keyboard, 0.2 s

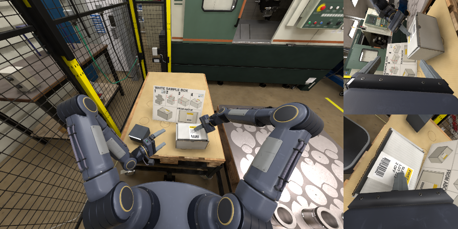R 170 666 460, -61 78 11, -38 -41 83, 0. L -51 603 353, 74 13 66, -2 98 -17, 110. Base. Head 5 48. Camera 952, 0 74 67, 100 0 0

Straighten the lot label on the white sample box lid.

R> f1 s7
